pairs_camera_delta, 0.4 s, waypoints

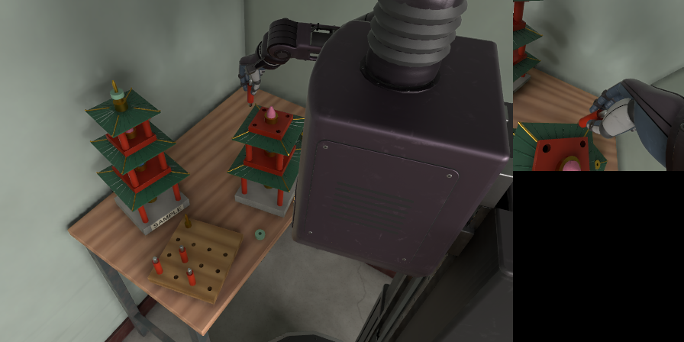R -14 -204 964, -2 66 75, -57 -63 53, 10, tips 13 28 104, 20 50 105, 5 51 105, -8 35 47, -18 36 43. Base. Camera 1703, 0 -68 -74

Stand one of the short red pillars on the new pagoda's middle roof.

position x=+35 y=+1 z=+5 rotation rx=+0.1 ry=+2.6 rz=+2.1 grip=-10 thumb thumb_x=+1 thumb_y=+11 thumb_z=-3 index index_x=-1 index_y=-5 index_z=-1 middle middle_x=+0 middle_y=-6 middle_z=-2 ring ring_x=+0 ring_y=-1 ring_z=+1 little little_x=+0 little_y=+0 little_z=+0 | base forward=+0 left=+0 turn_left=+0.0
